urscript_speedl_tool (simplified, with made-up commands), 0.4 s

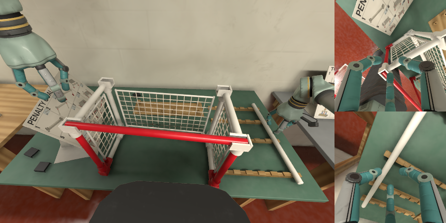R 535 531 434, 0 100 1, -100 0 5, 45, tips 0 -30 147, 26 15 147, -26 16 146. L -309 232 313, 0 100 0, 21 0 98, 44, tips 0 30 147, 26 -15 147, -26 -15 147. Base. Head 3 44. Camera 616, 0 70 72, 100 0 0

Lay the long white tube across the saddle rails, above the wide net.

right: speedl(in_tool([0.000, -0.002, 0.056, 0.00, 0.02, 0.00]), a=5)
right: rq_move(175)
right: set_thumb([0.000, 0.000, 0.000])
right: set_index([0.000, 0.000, 0.000])
right: set_middle([0.000, 0.000, 0.000])
left: speedl(in_tool([0.000, 0.000, 0.000, 0.00, 0.00, 0.00]), a=5)
left: rq_move(175)
left: set_thumb([0.000, 0.000, 0.000])
left: set_index([0.000, 0.000, 0.000])
left: set_middle([0.000, 0.000, 0.000])
set_base([0.000, 0.000, 0.000])
set_head([0.00, 0.00])
